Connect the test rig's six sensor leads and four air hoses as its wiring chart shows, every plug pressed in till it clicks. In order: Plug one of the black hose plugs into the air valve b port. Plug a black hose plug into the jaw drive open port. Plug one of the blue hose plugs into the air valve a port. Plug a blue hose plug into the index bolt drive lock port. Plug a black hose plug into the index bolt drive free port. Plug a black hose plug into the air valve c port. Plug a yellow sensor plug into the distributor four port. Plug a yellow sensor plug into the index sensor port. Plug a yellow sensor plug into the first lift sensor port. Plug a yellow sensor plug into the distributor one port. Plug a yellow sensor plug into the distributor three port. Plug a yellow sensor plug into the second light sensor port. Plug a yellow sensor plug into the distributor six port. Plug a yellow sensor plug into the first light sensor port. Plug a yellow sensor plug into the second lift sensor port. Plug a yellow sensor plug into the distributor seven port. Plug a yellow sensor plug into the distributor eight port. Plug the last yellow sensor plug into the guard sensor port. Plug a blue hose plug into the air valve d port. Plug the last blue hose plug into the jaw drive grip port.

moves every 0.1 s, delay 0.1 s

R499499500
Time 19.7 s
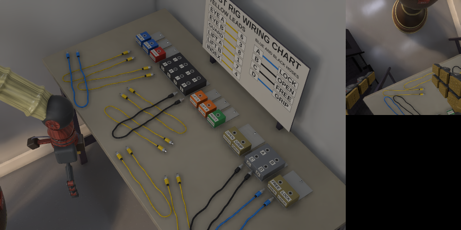C551 R428793434500600500484500599132e341666443

B502500500
B505500500
B511499500
B517498500
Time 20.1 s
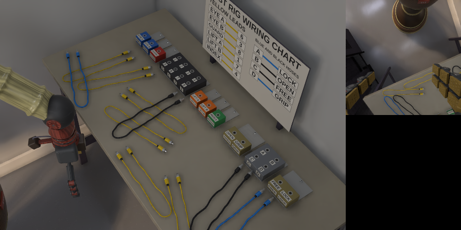C551 R429793434500600500484500599132e342666443

R501499499 B522498500
B527498500
B531498501
B535497501
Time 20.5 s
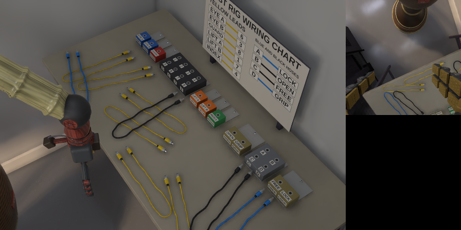C551 R440793435500600500484500599132e351666443

B538497500
B541496500
B543496501
B543497501
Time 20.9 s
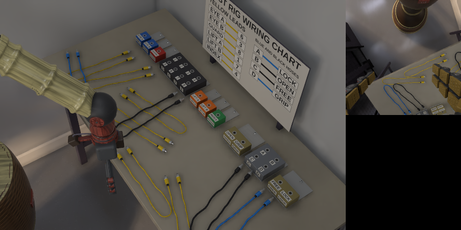C551 R456793437500600500484500599132e367666445

B543497500
B543496500
B541496500
B539497500
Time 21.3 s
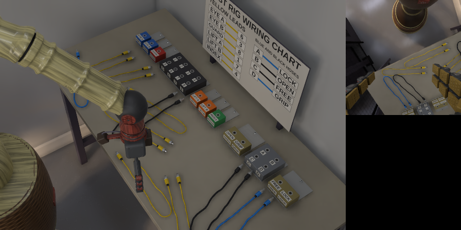C551 R474793438500600500484500599132e385666446

B536497501
B532498501
B528498500
B523498500
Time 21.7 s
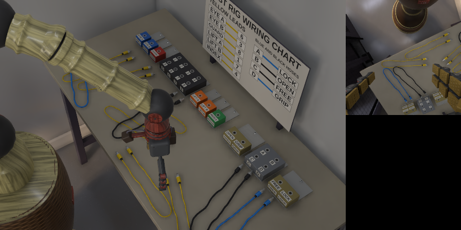C551 R489793439499600500484500599132e400666447

B518498500
B512499500
B507500500
hold
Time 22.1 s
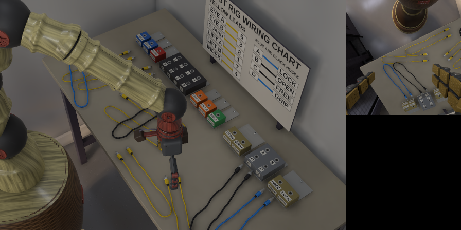C551 R496793440499600500484500599132e408666448

hold
hold
hold
hold
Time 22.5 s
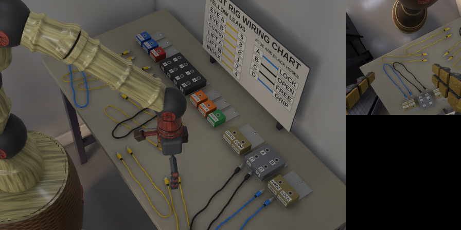C551 R496793440500600500484500599132e409666448

R508506505500500500460
R516513510500499500460
R526522516500495500460
R533527520501491499500
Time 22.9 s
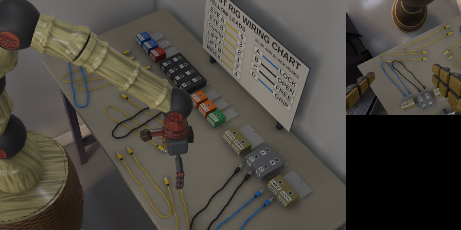C551 R501797443499600500482500598132e414667449

R538531523502488498460
R540532524502487497460
R540533525502486496460
R540534524503485496460
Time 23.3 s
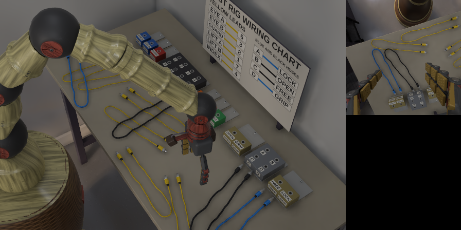C551 R518811453500600501466499594102e432676451

R540534524503485496460
R541534524503485496460
R541533524502485495460
R541534524502485495463
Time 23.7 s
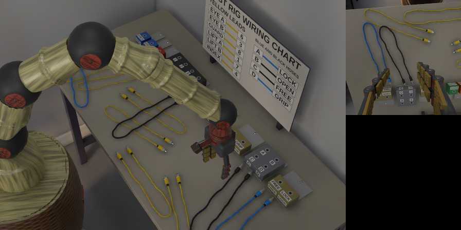C551 R536826463503600505446497584065e450688454

R540534524502486495500
R540535524502487496500
R538535523502489496500
R535535520502490496500
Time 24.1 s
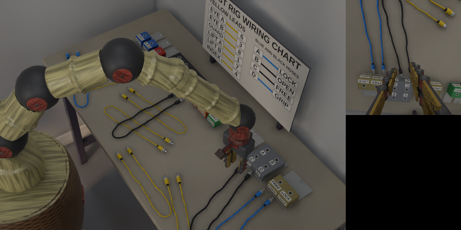C551 R553842473506599508430498572033e465704459

R527532515502493496500
R517528510501495497500
R508522504
R502515501501498498500
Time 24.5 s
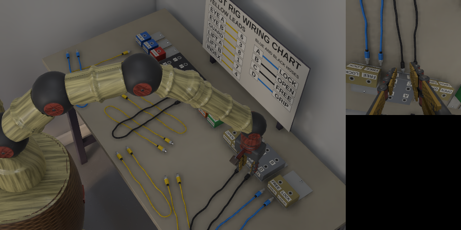C551 R564856480508599510424499565033e475720462

R499507499
R499501498
hold
hold
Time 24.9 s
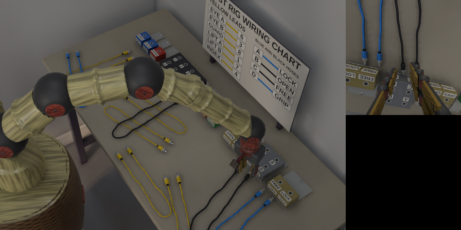C551 R564859479509599511423500564033e476723462

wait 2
R499497499
hold
R498497499
hold
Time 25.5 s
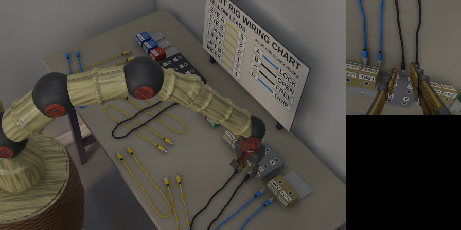C551 R564859479509599511423500564033e476723462

R499498499
hold
R499502499
R500508500
R500514500
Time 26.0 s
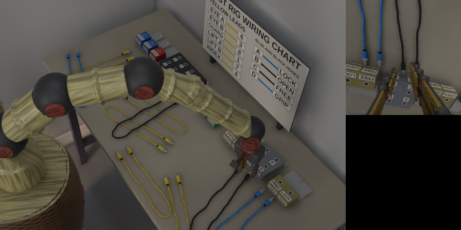C551 R564860479509599511423500564033e476723462

R501517500500500499500
R500517500
R499515500
R499510499
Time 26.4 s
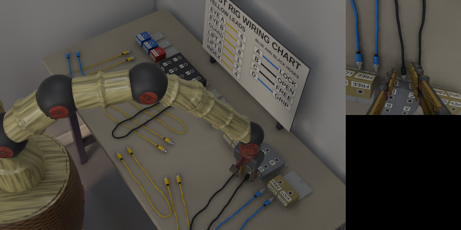C551 R565868480509599511423500564033e479729462

R499507499
R499504499
hold
hold
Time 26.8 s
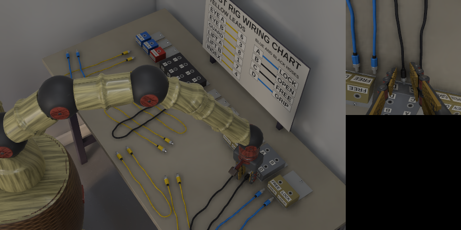C551 R564870480509599511423500564033e480731462

R499502499501500499467
hold
R499502499500500499500
hold
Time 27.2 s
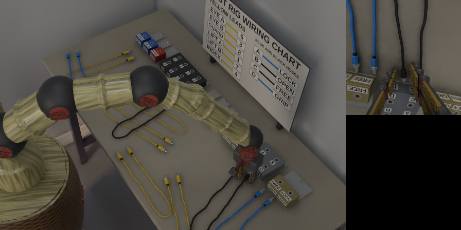C551 R564870480509599512423500564033e480731462

hold
hold
R501502498
hold
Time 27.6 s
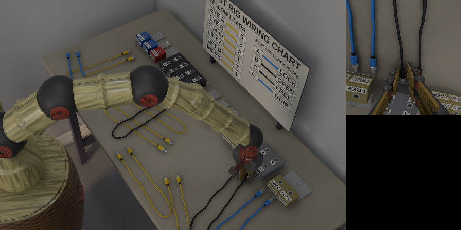C551 R564870480509599512423499564016e480732462

hold
hold
R500499499
R500495499
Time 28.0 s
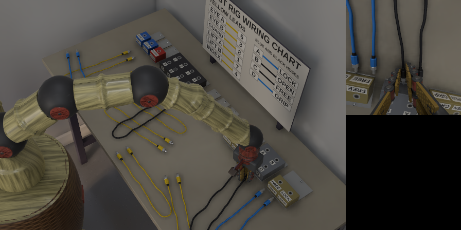C551 R564870480509599512423500564013e480732462

R500489499
R499483499
R498481499
R498484499
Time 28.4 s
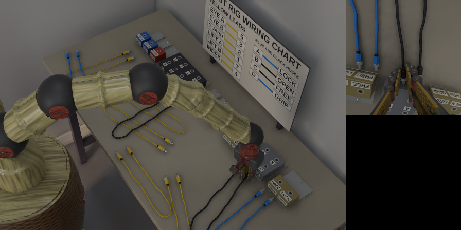C551 R565866480510599511423500564013e479729462

R499489499
hold
hold
hold
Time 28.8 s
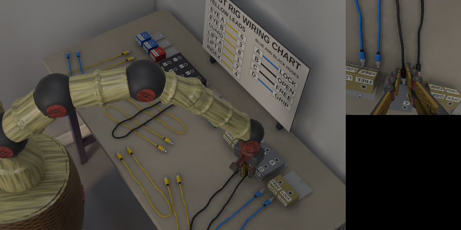C551 R565863480510599511423500564013e478726462

hold
R499492500503505502500
R500487500505510503500
R501484500508516505500
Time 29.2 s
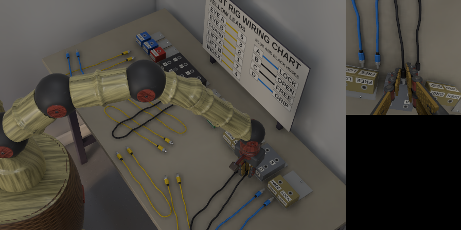C551 R565862480509599513426497567013e477726462

R501485500511520507500
R502485500513523508500
R503485500513525508500
R503486501513525508500
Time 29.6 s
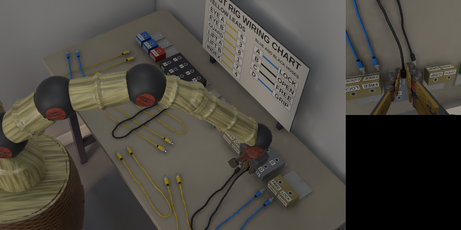C551 R566856480505596526451480585013e478725457

R503487502514525508500
R503489502514524509500
R504490502514524509500
R504490502514524509500
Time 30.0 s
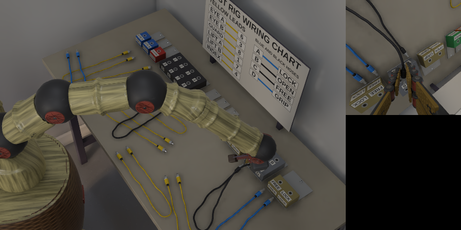C551 R568851481506590542487459590013e478725452

R503490502515524508500
R504489501515524508500
R504490502515524509500
R504490502515524509500
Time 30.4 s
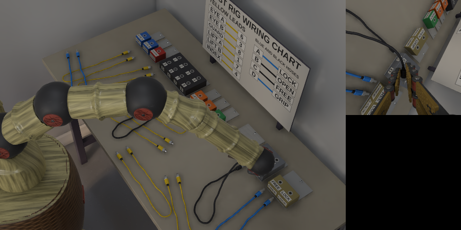C551 R570847482513581557524441577013e478725447

R504491503516523509500
R504490503516523509500
R504491502517522509500
R505490502517522508500
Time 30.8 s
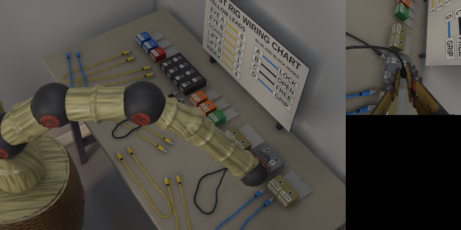C551 R572844483525569568556432548013e477725443

R505491502517522508500
R505492503518522509500
R505491503519521509500
R506491503519521508500
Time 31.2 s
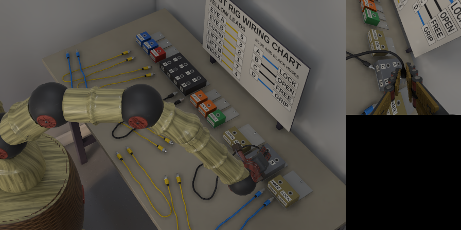C551 R575841484540555574574433509013e476725441

R507491503519521508500
R507493504519520508500
R508493505520519508500
R509495505521519508500
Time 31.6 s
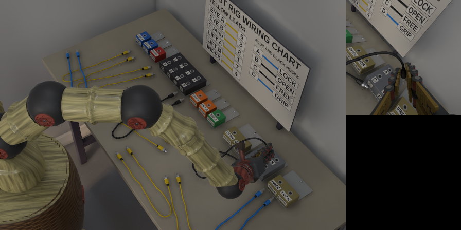C551 R579838485556540572578446469013e475727441

R510497506521519508500
R510501507521518508500
R511504508521518507500
R510508507520516506500
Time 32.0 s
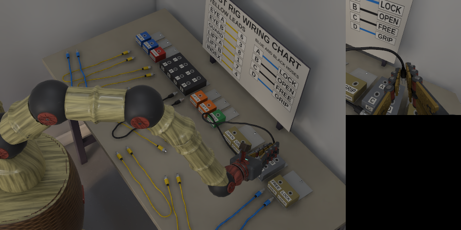C551 R584838488571526565570470435013e476731445

R509510507519514506500
R508512506516512505500
R507514506513510503500
R505517505507506502500
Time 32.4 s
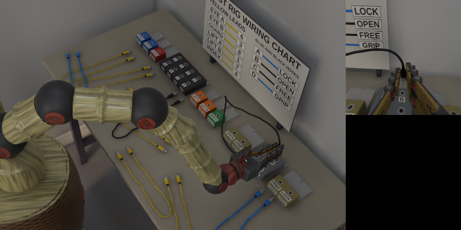C551 R588844490581516556557495418013e479739451

R502520504503502501500
R501515501
R499511499
hold
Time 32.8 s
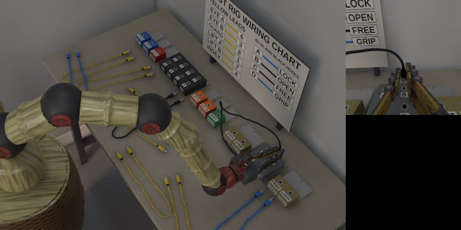C551 R590851492583515554554499416013e481748453

R498500500
hold
hold
hold
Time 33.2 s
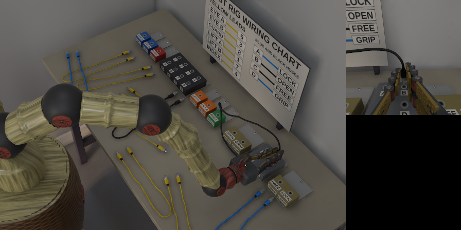C551 R589852492583515554554499416013e482749453

hold
hold
hold
hold
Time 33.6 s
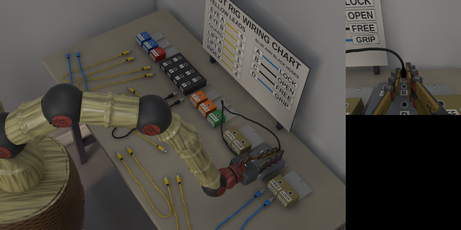C551 R590852492583515554554499416013e482749453

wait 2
R500501500
R500504500499500499500
R500505500
R499504500
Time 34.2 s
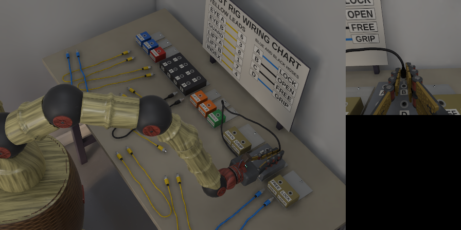C551 R590854492583515554555498416013e482751453

R499502500
R499502499
R499503499
R499504499
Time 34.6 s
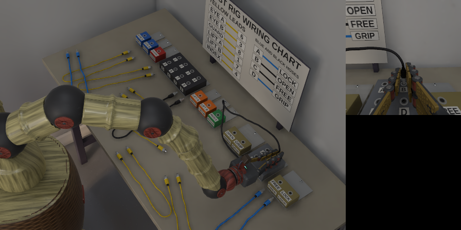C551 R590856492583515554554498416013e482753453

R498508499500501501500
R498511499
R497514498
R497515498
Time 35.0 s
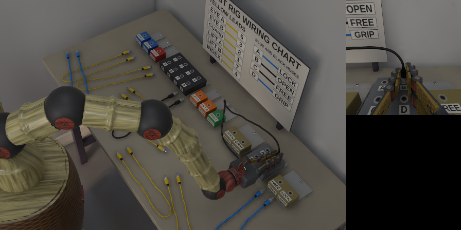C551 R590857492583514553554498416013e483755453

R497515498
R497512499
R498503499
R499497500
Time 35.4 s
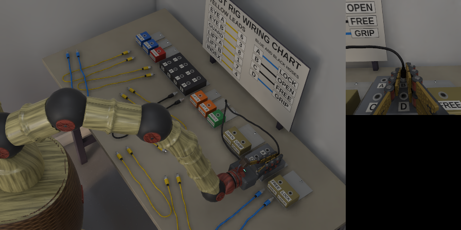C551 R590859492584512554554498416013e483758453

R498496500
hold
hold
hold
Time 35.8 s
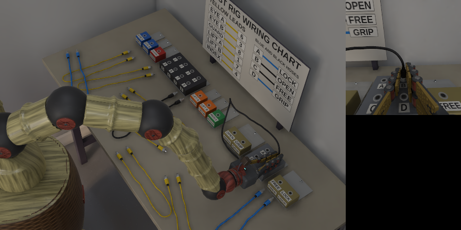C551 R590859492583515553554498416013e483755453

hold
hold
hold
hold
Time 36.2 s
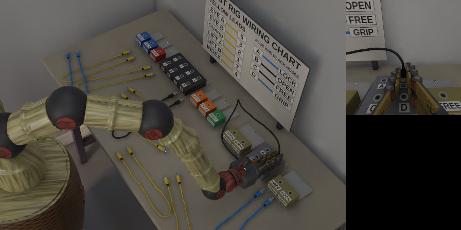C551 R590859492583515553554498416013e483755454

hold
hold
hold
hold
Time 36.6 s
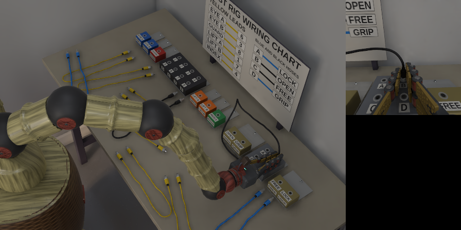C551 R590859492584515553554498416013e483755454

hold
hold
R498496499500500500512
hold
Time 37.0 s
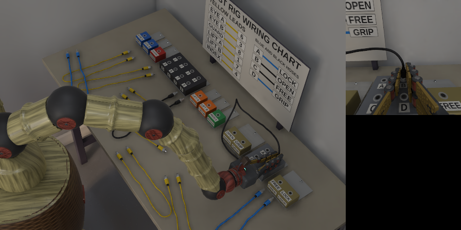C551 R590859492584515553554498416013e482755454

hold
hold
hold
hold
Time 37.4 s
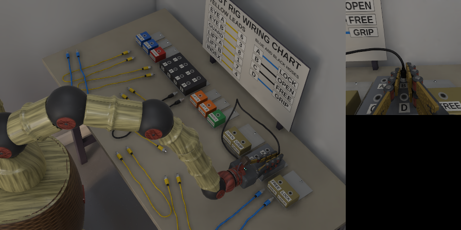C551 R590858492584515553554498416017e482754454

hold
hold
R497498498
R488495493
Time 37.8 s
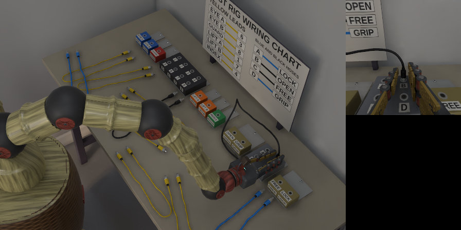C551 R590858492584515553554498416025e482755453

R479490487499499499500
R474479483494496498500
R474468483489493496500
R478465486483490493500
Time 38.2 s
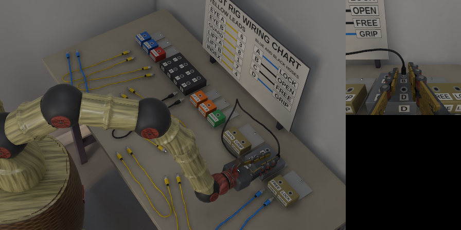C551 R582855487583516554555495417025e480748450

R482468490478487491488
R487471492477485490500
R488474494477484490500
R488476495477484490500
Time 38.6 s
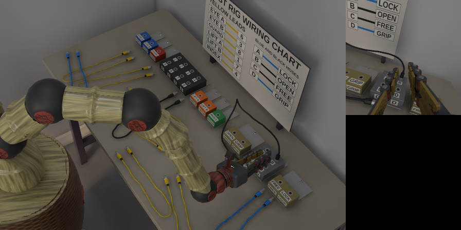C551 R574841483575524561566466433025e474731443

R488477496477484490500
R488479497478483490500
R488481499478482490500
R487483502479481490500
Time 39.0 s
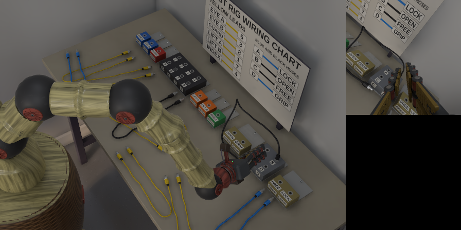C551 R570833481565535568570438465013e469720440

R487485504480481489500
R486489506481480489500
R487492509481479489500
R489495511482479489500
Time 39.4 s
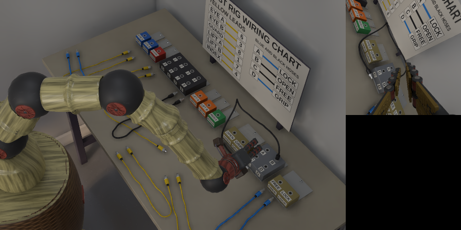C551 R564828482552547572564423504013e464712440

R490498512483478489500
R490501512483478490500
R491502511484478490500
R491501511485478489500
